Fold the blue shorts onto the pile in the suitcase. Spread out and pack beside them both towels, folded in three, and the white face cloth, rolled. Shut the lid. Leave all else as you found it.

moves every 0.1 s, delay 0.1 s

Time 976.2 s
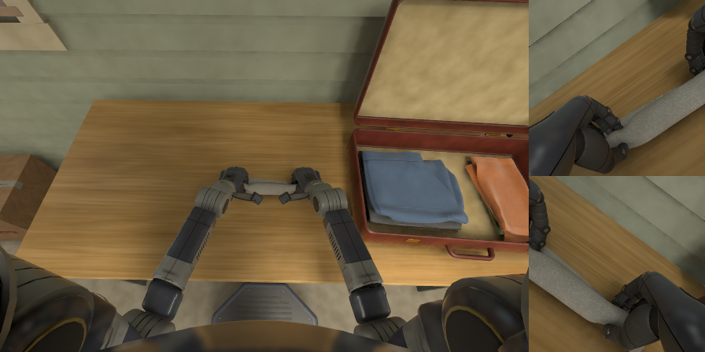C560 R528684345486598512492486599017t516528625i521560626m504561627r487560622l472560609e555630238 L485684345514598512488514402013t516464623i521436625m504437625r487440622l472439609e447630241 E501560

Ri500492499m500492499r500495500l500495500
Ri500491499m501492499r500495500l500495500 Lt500490497m500504499r500502499
Rt499510498i499494498m501496498r500492500l500495500
R500501499499500500500t499517496i499491497m501494497r500493500l500496500
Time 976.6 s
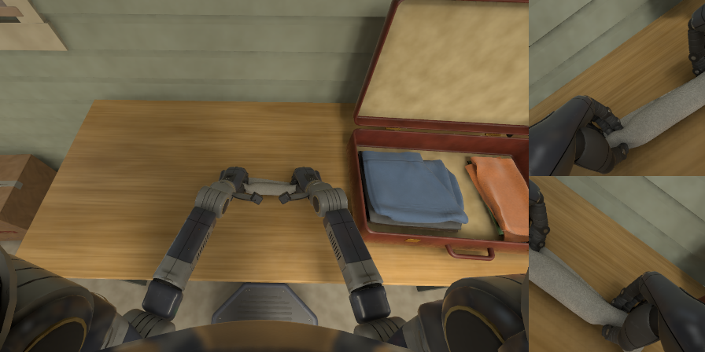C560 R528684346486598513492486599015t517527626i522556627m504556627r487554622l472554609e555630238 L485684345514598512488514402013t516464623i521437625m504437625r487441622l472440609e447630241 E501560

Rt500523494i499489495m500493496r501494499l500497500
Rr501496499
Lm500504499
hold
L500501499
Lr500502500
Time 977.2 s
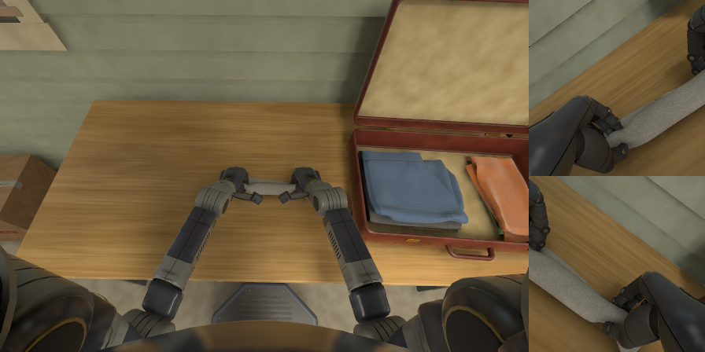C560 R528684345486598512491487599010t517531625i522557627m503556627r487550623l472550609e555630238 L485684345514598512488514402012t516464623i521437625m504437625r487441622l472440609e447630241 E501560

Lt500489497i500508498l500501500
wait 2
Li499509498m500505499
Lr500502500
R500500499499500500500 L500501499499500500500t500488496l500501500
R500500499498500500500 L500500499497500500500i500509497r500503499
R500499500497500500500 L499500499495500500500m501505498
R500499500495500500500 L499499500495500500500
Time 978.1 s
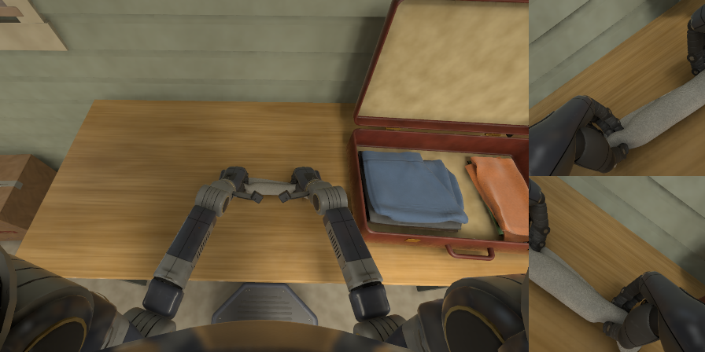C560 R528684345486599510491489599010t517532625i522557627m503556627r487550623l472550609e555630239 L485684345514598510488512401012t516465624i521438626m504438626r487442622l472442609e447630242 E501560

R500498500495500500500 L500499500495500500500
R500498500494500501500 L500499500494500500500
R500498501494500501500 L500498501493500500500
R501498501493500500500 L500497501492500500500
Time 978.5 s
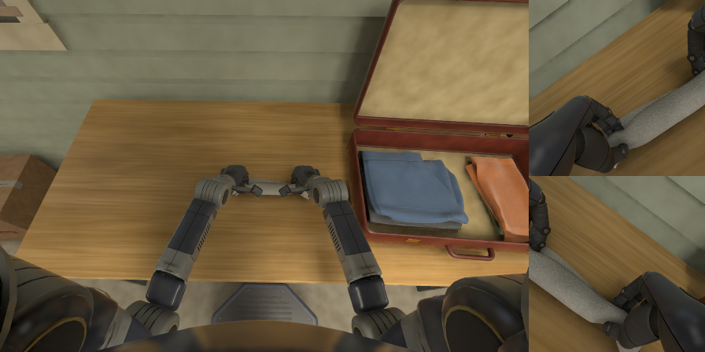C560 R528683345486599502491497600010t517531625i522557626m503556626r487550622l472550609e555631242 L485684345514599502488504401011t516465624i521438626m504439625r487443622l472442609e448631245 E501560

R500498501492500500500 L500497501491500500500
R500497501491500500500 L500498501490500500500
R500497501491500500500i499488496 L501498501489500500500
R500498501490500500500 L500497502489500500500e511498521
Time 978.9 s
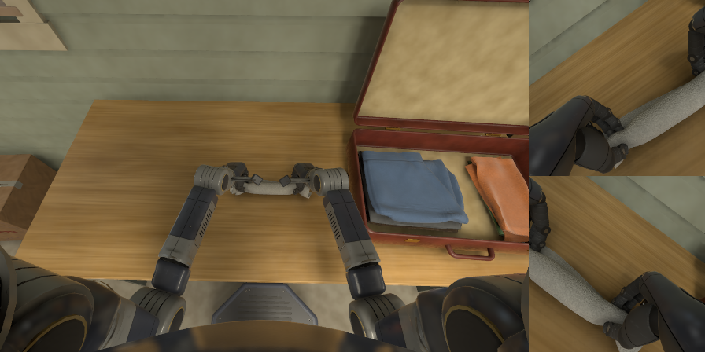C560 R528683345486598488491510599010t517531625i522557626m503556626r487549622l472550609e554630250 L485683345514598486488488402011t515465624i521438625m504439625r487444621l472442609e451630253 E501560

R500498500489500500500l500499500 L500498502488500500500
R500497500487500500500m501493497 L501499500487500500500
R500498500487500500500i499488496r500498499 L500498500486500500500
R500499500487500500500 L500498500485500500500
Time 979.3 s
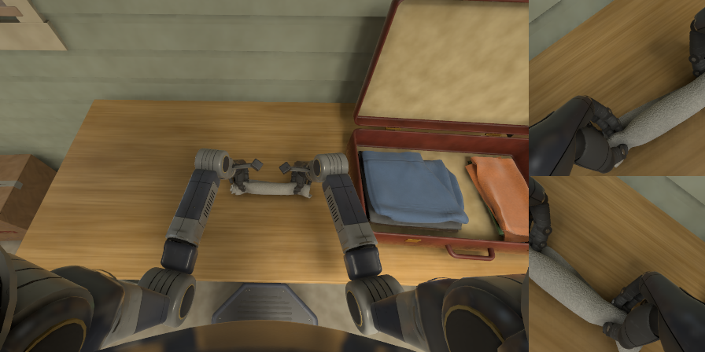C560 R528682345486595474491525596010t517531626i522556626m504555626r487549622l472549609e554630257 L485682346514595470488472405011t515465624i521439625m504439625r487444621l472442609e455629260 E501560

R499499500486500500500t499520494 L500499500485500500500
R499498500486500500500 L500499500486500500500
R500499499487500500500 L500499500486500500500
R500499498488500501500 L500500499486500501500
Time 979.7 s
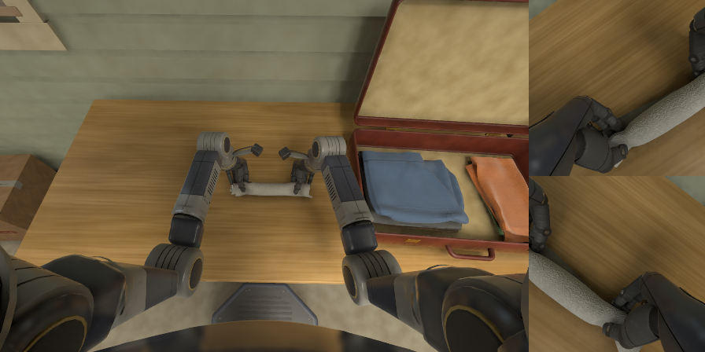C560 R528681344485587452491547588010t517530626i522555626m504554626r487549622l472549609e553626270 L485682345513584448488449415010t515465624i521439625m504440625r487444621l472442609e459625275 E501560

R500500498488500501500 L500500499487501501500
R500500498489500500500 L500500499488501500500
R499500498490500500500 L500500499488500500500
R499500498490500500500 L500500498489500500500
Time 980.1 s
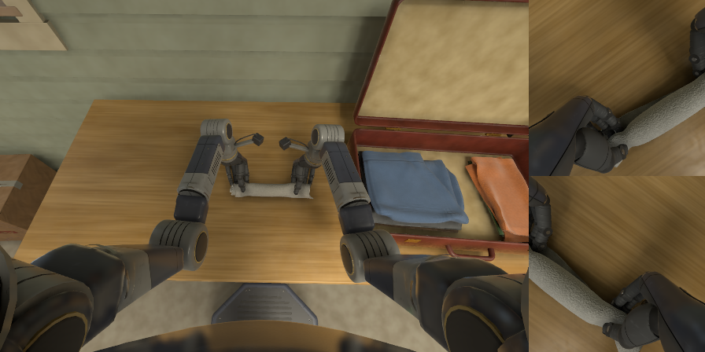C560 R528681343485577438491561579010t517530626i522555626m504554626r487548622l472549609e552622279 L485682344512572432488433427010t515465624i521440625m504440624r487444621l472442609e461619285 E501560

R500500498490500500500 L500499498490500500500
R500500498491500500500 L500500498490500500500
R500500498493500500500 L500500498491500500500
R500500497493499500500 L500500498492500500500
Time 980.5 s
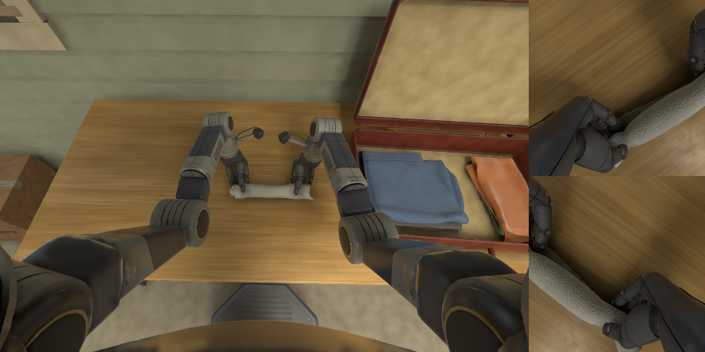C560 R528681343484568429491571570010t517530626i522555626m504554626r487548622l472549609e552619284 L485681343512562422488423437010t515465624i521440625m504440624r487444621l472442609e461615292 E501560

R499500497494499500500 L500500498494500500500
R499500498495500500500 L500500498495500500500
hold
Rt500521493
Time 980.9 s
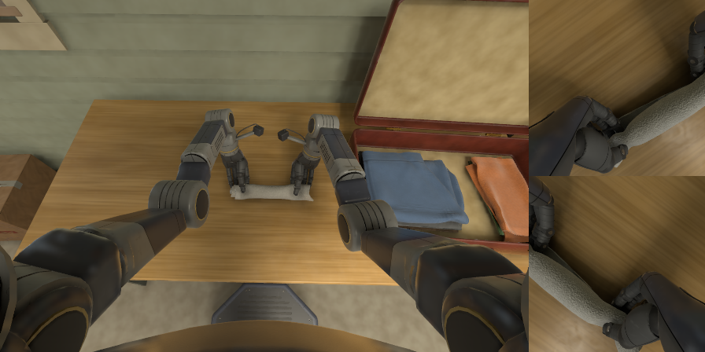C560 R528682342485562423491577563010t517530626i522555626m504554625r487548622l472549609e551616289 L485681343512553416488417446010t515465624i521440625m504440624r487444621l472442609e461609298 E501560

hold
hold
L500499498
Rt500521494
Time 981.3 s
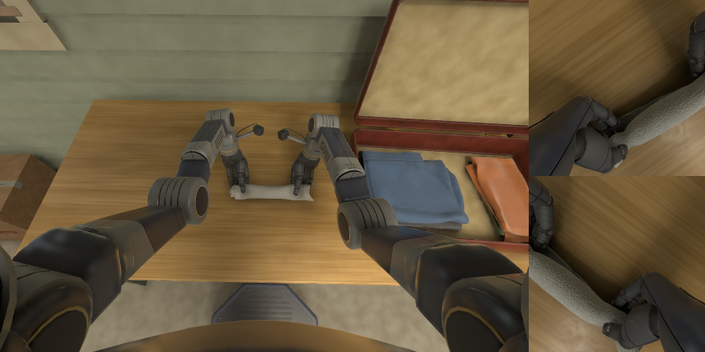C560 R528681342485561423491577563009t517530626i522555626m504554625r487548622l472549609e551615289 L485681343512553416488417446010t515465624i521440625m504440624r487444621l472442609e461608299 E501560

R500499499502500500500t499517495i499493497m500498498r500502500l500504500 L500499499502500500500t501491497i500505499m500502500r500499500l500499500
R500498499504500500500t499510497i499499498m500502499r500507500l500507500 L500499499505500500500t501498499i500501500m500499500r500496500l500496500
R501498499505500500500t498502499i499509500m500508500r500516501l499518501 L500499498506500500500t500503500i500498500m500498500r500494500l500494500
R500499499505500500500t498504499i499504499m500504500r501510500l500508500 L499498498507500500500t500503500i500497500m499496501r501494500l501494500
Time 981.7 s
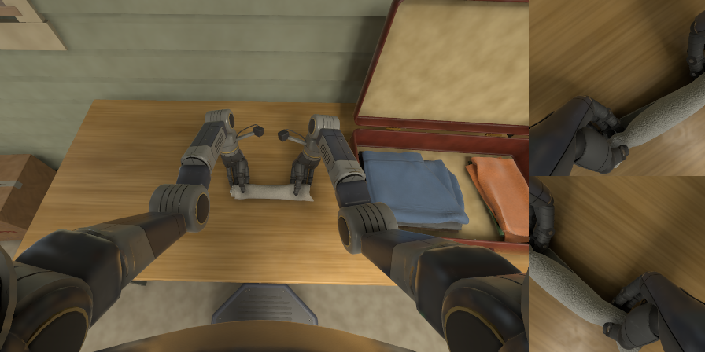C560 R528681342485565426491574567013t517531625i521559626m504559625r487556622l472557610e551618286 L485682343512558419488420441014t515468624i521438625m504439625r487440621l472438609e461612294 E501560

R500499500506500500500t498499499i499506499m500507500r501509499l501507499 L499498499509500500500t500502500
R500498500507500500500t498500499r500503499l501503499 L500498499509500500500t500502500i499498500m499496501r500497500l500497500
R500498500508500500500t499497499i500505499m500507499r500504500l501506500 L500498499509500500500m500497500
R500498500508500500500t499496499i500505499m500504500r500503500l500506500 L500499499510500500500t500502500i499498500m500496500r500498500l500497500
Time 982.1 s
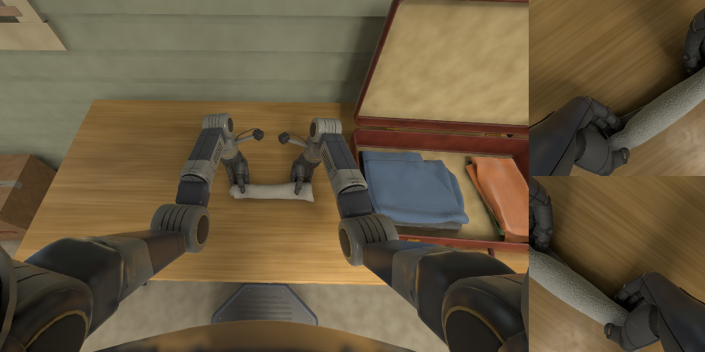C560 R528681343485571432491568573020t515530624i520565625m504565625r488564621l472565609e552620283 L485681343512567427488428432021t515471624i521435625m503435626r488436621l473434609e461617288 E501560

R500499500509500500500t499495499i500504500m500502500r500503500 L500499499511499500500i500499500m500498500l500498500
R500499500509500500500t500496500m500501500r500504500l500504500 L500498500511499500500t500502500i501499500r500498500l500498500
R500498500509500500500i500500501m500501500 L499499500511500500500r500498500
R500498500509500500500t501498501i500501501m500502500r500503500l500503500 L499499500510500500500t500502500i500498500m500499500r500497500l500497500
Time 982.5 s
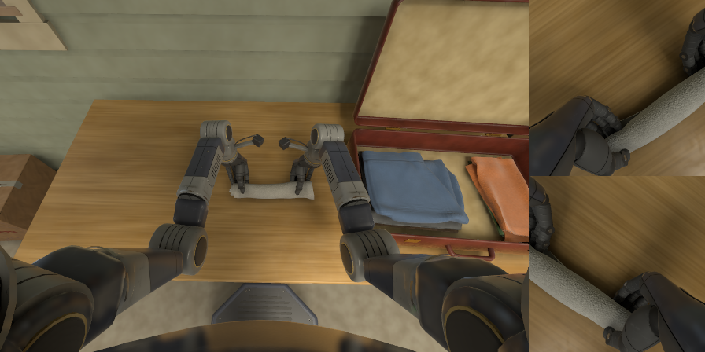C560 R528681344485580442491557581030t514525624i521570625m504569625r488569621l472571609e552624276 L485681344513578439489440421025t515473624i521434625m504433625r488434621l472432609e460622280 E501560

R500499501509500500500m500502500r500502500 L500499500509500499500
R500499501508500500500t501498500i500502500m500503500r500503500l500503500 L500499500509500499500t500502500i500497500m500498500r500497500l500497500
R500499501508500500500 L500500500509500500500
R500499501509500500500 L500500500509500500500m500498500
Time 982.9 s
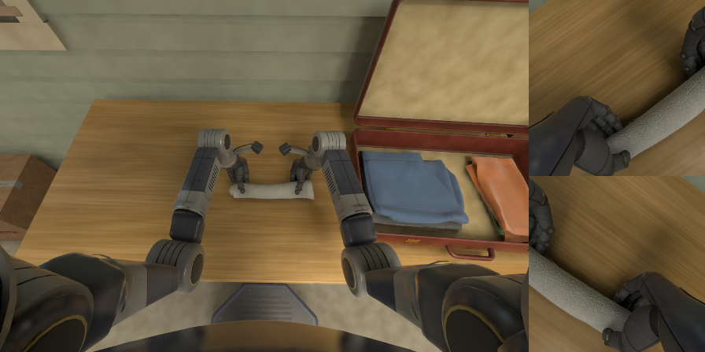C560 R528681345485587453491546588034t515523624i521571626m504572625r488572622l472574609e553626270 L485681345513586451488452413029t514475624i521431625m504431626r488430621l472428609e458626272 E501560

R500499500509500500500 L500499499510500500500
R500498499509501500500 L500498498510500500500
R500498498510501499500 L499498498510500500500
R500498498510500499500 L499498498509500500500
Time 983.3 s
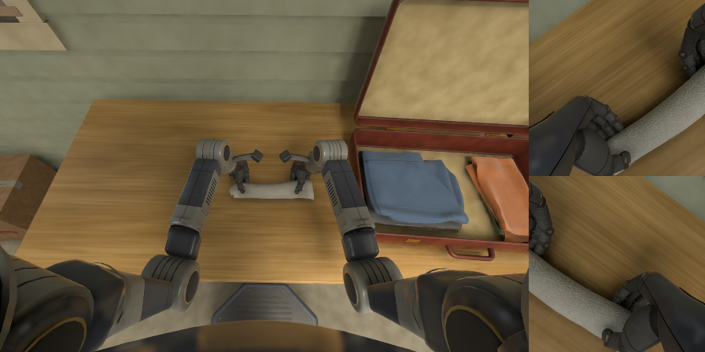C560 R528681346485593465492534594036t515522624i521572626m504572625r488573622l472575609e553628263 L485681346513592464488466407031t514476624i521430625m503430626r488430621l472428609e456628265 E501560

R500497498509500500500 L500498498509500500500
R500497499509500500500 L500498498509500500500
R500498498509500500500 L500498498509500500500
R500499498508500500500 L500498498508500500500
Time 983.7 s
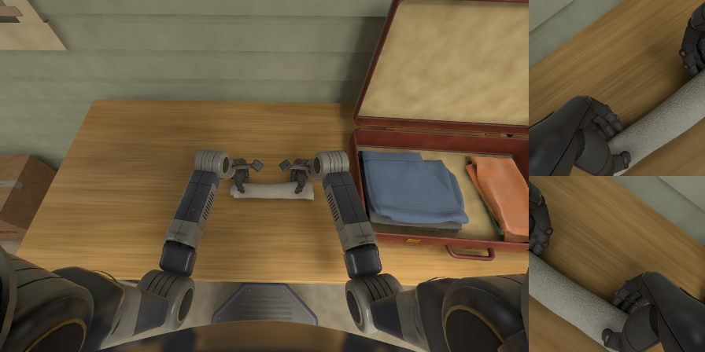C560 R528680346486597479492520598036t515522624i521572626m504572625r488573622l472575609e554630256 L485681346513596477488479403031t514476624i521430625m503430626r488430621l472428609e454630258 E501560

R500498498507500500500 L500498498507500500500
R500498498506500500500 L499498498506500500500
hold
R500499499501500500500
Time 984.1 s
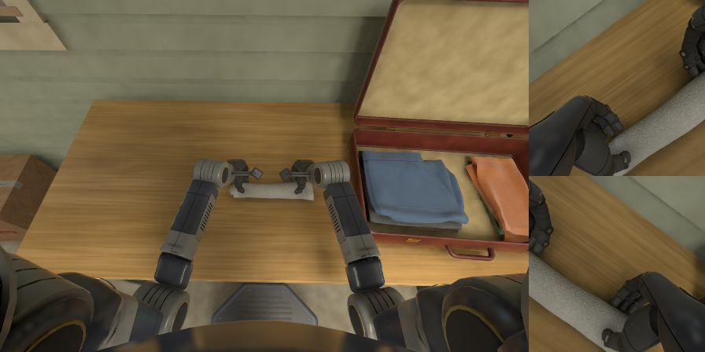C560 R528680346486598488491510599036t515522624i521572626m504572625r488573622l472575609e554631250 L485680346513598487488489401031t515476624i521430625m503430626r488430621l472428609e452630252 E501560

hold
hold
R500499499504500500500 L500499499504500500500
R500498498507500500500 L500498498507500500500
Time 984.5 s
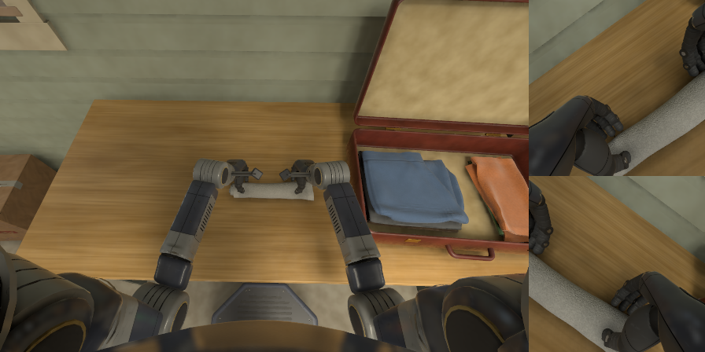C560 R528679346486598489492509599036t515522624i521572626m504572625r488573622l472575609e554630249 L485680346514598488488489401031t515476624i521430625m503430626r488430621l472428609e452630252 E501560

R500498497508500500500 L500498496508500500500
R500497497509500500500m500499500 L500498497509500500500i500501500m501501500r500501500
R500498497510500500500 L500498497509500500500
R500498497509500500500t500501500i500499500m501500500r500497500l500497500 L500498497509500500500m500501500l500501500
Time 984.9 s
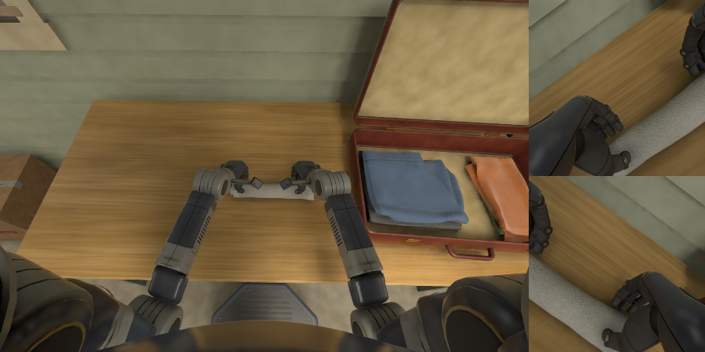C560 R528679346486599502491497600035t515522624i521572626m504572625r488573622l472575609e555631244 L485679346513599500488502401030t515476624i521431625m504430626r488430621l472428609e449631247 E501560

R500498498509500499500t500500501m501500500r500499500l500499500 L500498498509500499500
R500498498509500499500t500500501m500500501r500498500l500498500 L499499498508500500500t501499500i500501500m500501500r500503500l500504500
R500498497508500500500m499499500r500501500l500501500 L499499497507499500500r500501500l500501500
R500499496506500500500t500505500i500496500m499496500r500496500l500497500 L500499497506500500500t500496500i500504500m500504500r500503500l500503500
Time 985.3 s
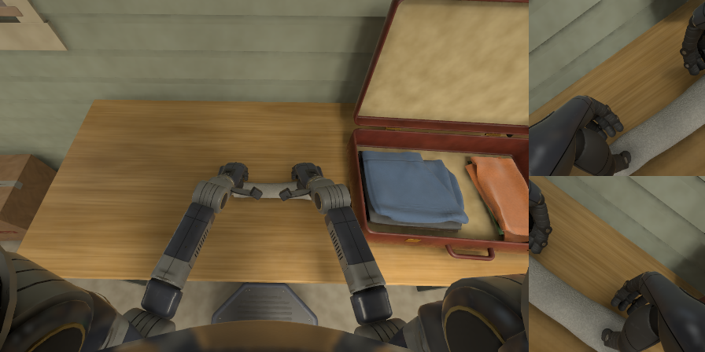C560 R528678346487598515491483598035t515522625i521571626m504572626r488571622l472573609e555630237 L485679346514598513488514402029t515475624i521432625m504431626r488432621l472430609e447630241 E501560

R500499495505500500500t500506499i500497500m500498500r500494500l500494500 L500499496505500500500i500502500m500501500r500505500l500505500
R499500494505500500500t500510498i500495499m500498499r500494500l500494500 L500499495504500500500t500492498i500504499m500502499r500506500l500506500
R500500493505500500500t500506500i500494500m500495500r500495500l500495500 L500500493503500500500t500496500i500505500m500506500r500505500l500505500
R500501493504500500500t500503500r500495500l500495500 L500501493503500500500t500497500m500505500r500504500l501504500
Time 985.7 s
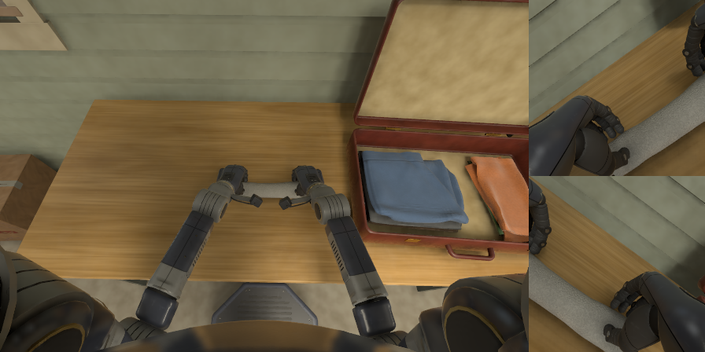C560 R528678344487596523491476597023t515530624i520566625m504569625r488565622l472567609e555630232 L485678344514597520488521403019t515469623i521435625m504434625r488437621l472436609e445630237 E501560

R500501495t500502500i501496500m500496500r500496500 L500501495t500499501i500504500m500505500
R500501497499500500500t500503500i501495500m500495500r500497500l500497500 L500500498499500500500t500497501i500504500m500504500r500502500
R500500499494500500500m500495500r500498500 L500501500495500500500t500496500l500501500
R500500501490500500500t500502500i500498500m500499500r500496500l500496500 L500501501491500500500t500495498i500503499m500502499r500505500l500505500
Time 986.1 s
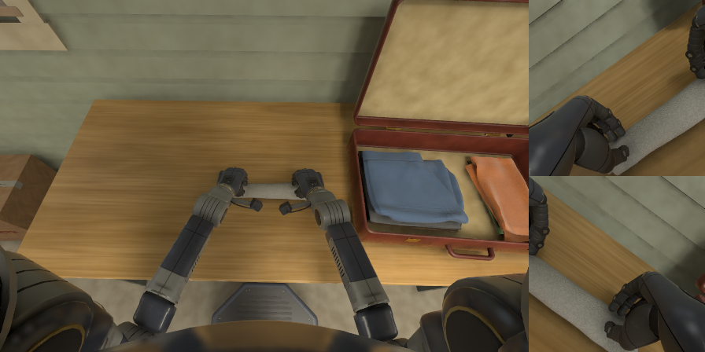C560 R528678343487596524491475596013t515533624i521560626m504562625r488560622l472562609e556629229 L485679343514597520488521403011t515467625i521441625m504441625r488441621l473439609e444629235 E501560

R500501502487500501500t500508498i499495498m500498499r500495500l500495500 L500501501488500500500t501489496i500507498m500504498r500507500l500507500
R500502502484500501500t501514495i499492497m500496498r500495500l501495500 L500501501486500500500t501488496i500507498
R500501501483500500500 L500502501484500500500t501489497i499506498m500504499
R500501501483500500500t501508497 L500501501484500500500
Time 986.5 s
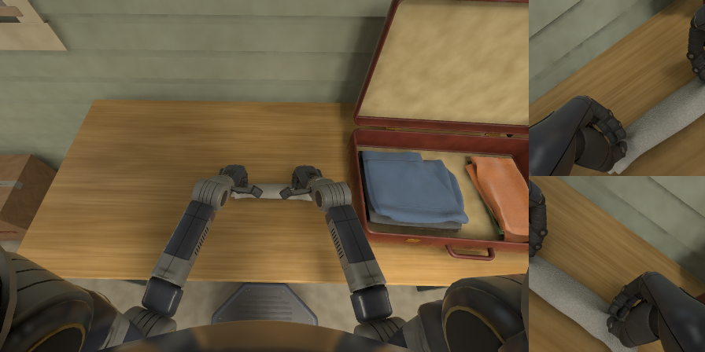C560 R528679343486599503492496600002t516540622i521556624m504559624r488555622l472557609e555630237 L485680343514599501488503401002t516461623i521444625m504443624r488447622l473445609e447630242 E501560

R500501501485500500500 L500501501486500500500t501491497
R500500500487500500500 L501501500487500500500t501492497
R500500498490500500500t500503499i500498499m500501500r500502500l500502500 L500501499489500500500t501495498i500503499m500501500r500498500l500498500
R500500497493500500500t500495501i500504500m500504501r500507500l500506500 L500500498491500500500t500502500i500497500m500496500r500493500l500494500
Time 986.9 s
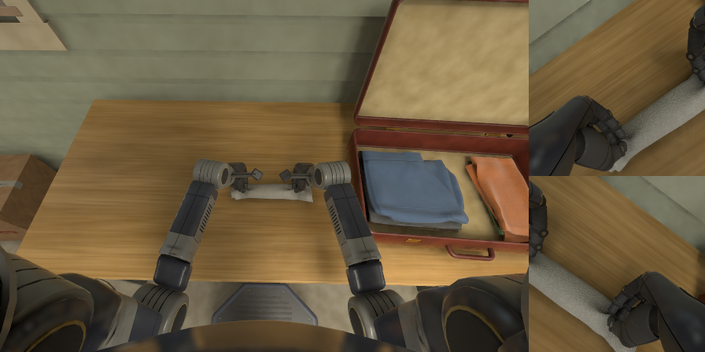C560 R528679342486597482492517598001t515541622i521556624m504557624r488554622l473556609e554631249 L485680343514597480488482402002t515461623i520444625m504444624r488448621l473446609e452630252 E501560

R500500497496500500500t500489502i500508501m500507502r500508500l500506500 L500500497495500500500t500508501i501493501m500493501r500493500l500490500
R500500496t500489502r500509500l500507500 L500500496r500492500
R500501495503500500500t500490501i500509501m500507501r500511500l500508500 L500501495502500500500t500509501i500490501m500491501r500491500l500491500
R500501495506500500500t500495501m500506501r500509500 L500501495506500500500t500505501r500492500l500495500
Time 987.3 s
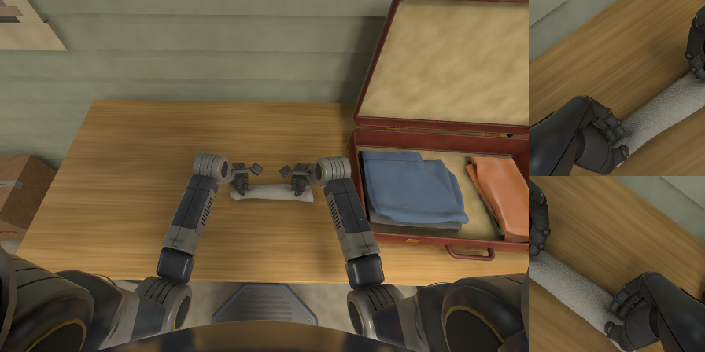C560 R528679341486596477492522597018t515530624i521563625m504563625r488563621l473564609e554630251 L485680341514596474488476404015t515468624i521439625m504438625r488439621l473436609e453630255 E501560

R499500495508500500500t500495500i500509500m501508500r500510500l500506500 L500501495509500500500t500505500i500490500m500491500r500490500l500495500
R499501494510500500500m501507500r500505500 L500501495511500500500t500504500i500492500m500493500r500492500l500497500
R500501495510500500500t500496500i500507501m500507500r500502500l500504500 L500501495511500500500t500504500i500492500m500493501r500493500l500496500
R500501495510500500500t500495500i500506500m500507500r500501500l500505500 L500501495511500500500t500504500i500494500m500493501r500494500l500496500
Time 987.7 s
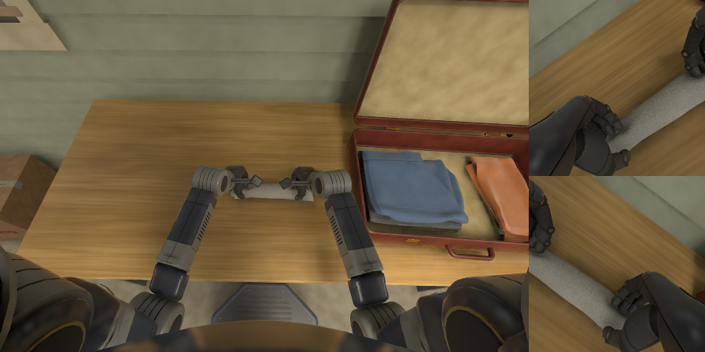C560 R528680339486599492492507599034t515524624i521573625m504573625r488573621l473572609e555631242 L485681340514598489488491401032t515475624i521427625m504429625r488427621l473429609e449631246 E501560

R500501496510500500500i500505500 L500502496510500500500r500498501
R500502496509500500500t500496500i500504500m500504500r500502500l500503500 L499502496510500500500t500503500i500497500m500496500r500501500l500498500
R500502496509500500500t500498500m500501500l500502500 L500502496511500500500i500499500
R500503496510500500500t500498500i501500500m500499500l500502500 L500503496510500500500m500499500l500498500
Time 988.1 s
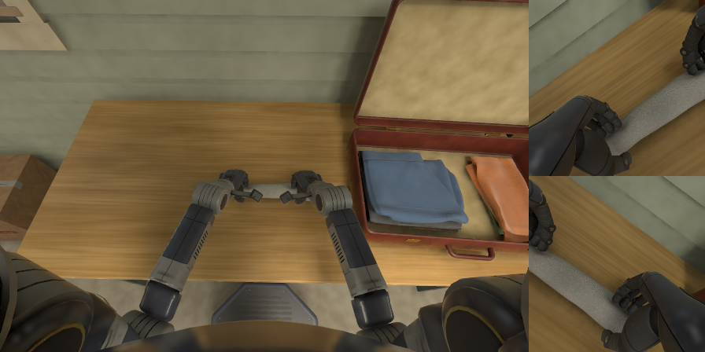C560 R528681339486599504492495600043t515520624i521578625m504578625r488575621l473576609e555630235 L484681339514599503488504401039t515478624i521423625m504424625r488426621l473426609e446630240 E501560

R500503496510500499500i500497500m500497500 L499503497509500500500i500502500m500501500r500501500
R500503496509500499500m500498500r500501500 L499502497509500500500
R500502497507500500500t500499500 L500502497508500500500i500503501m500502501
R500502498507500500500i500499500 L500502498507500500500t500499500i500500501m500499500r500503500l500502500
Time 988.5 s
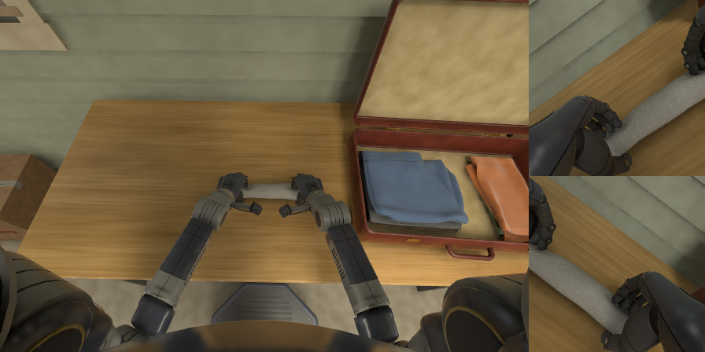C560 R528682338487597518491481598042t515519624i521576625m504576625r488576621l473578609e556629228 L484682339514598516488518402039t515479624i521425625m504425625r488427621l473425609e443629234 E501560

R500502498507500500500i500499500 L500502499506500500500t501494499i500502500m500501500l500503500
R500502498506500500500l500501500 L500502498505500500500t500501500m500502500r500499500l500499500
R500501498505500500500 L500501498505500500500i500502499m500503500l500498500
R500501498504500500500 L500501498504500500500
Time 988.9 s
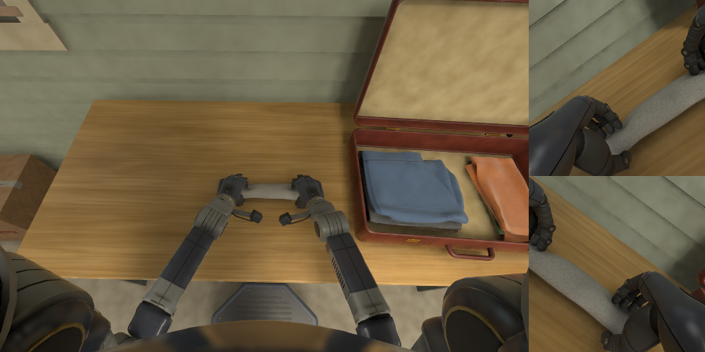C560 R528682338487595527491472595043t515518624i521576625m504576625r488576621l473578609e556628225 L485683339514596525488527404036t515477624i521426625m504426625r488427621l472426610e442629231 E501560

R500501498504500500500 L499501499503500500500i500502500m500502500
R500501499504500500500 L499501499503500500500
hold
hold
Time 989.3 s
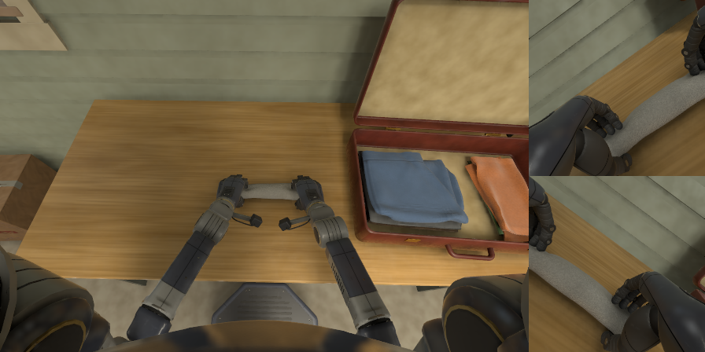C560 R528683338487594533491466594043t515518624i521575625m504576625r488576621l473578609e556627223 L484683339514594530488532406036t515479624i521428625m504428625r488426621l472425609e442628229 E501560

R500500499 L500500499
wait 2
R500500501 L500500500
R500500502i500500499 L500500502t500499500r500501500l500501500
R500500503 L500500503
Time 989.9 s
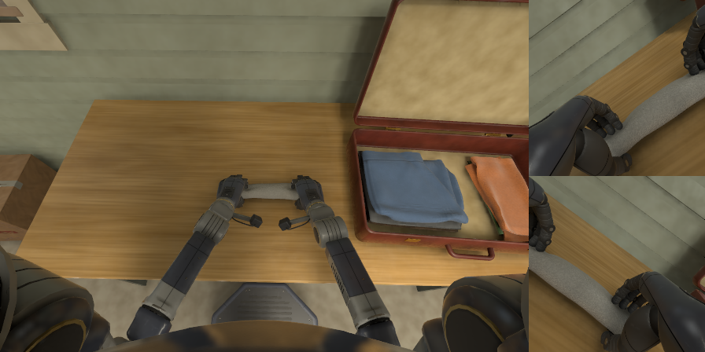C560 R528683338487594533491466594042t515518624i521575625m504576625r488576621l473578609e556627223 L485683339514594530488532406036t515479624i521428625m504428625r488426621l472425609e442628230 E501560

R500500504i500501500 L500500504r500503500l500503500
R500500505499500500500 L500500504r500501500l500501500
R500499505498500500500 L500500505
R500499506498500500500 L500500505499500500500r500499500l500499500
